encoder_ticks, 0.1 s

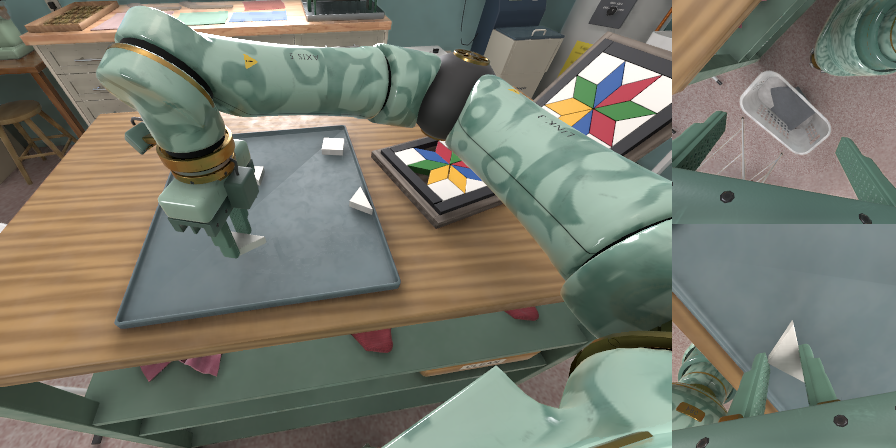R joints 100 18 -79 103 -132 126 -10, 441 -33 1010, 1 -1 -100, 78 -63 1, 30. L joints 155 81 -115 139 164 -129 -149, 300 317 1081, 1 0 -100, -97 -26 -1, 110. Torso joints 277. Base. Head -28 48. Camera 161 -37 1310, 59 -32 -74, -47 -88 0
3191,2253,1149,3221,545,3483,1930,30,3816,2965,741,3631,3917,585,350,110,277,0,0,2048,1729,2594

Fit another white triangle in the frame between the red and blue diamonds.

3204,2358,1137,3260,569,3470,1824,0,3819,2965,742,3631,3920,583,352,110,276,0,0,2048,1728,2594
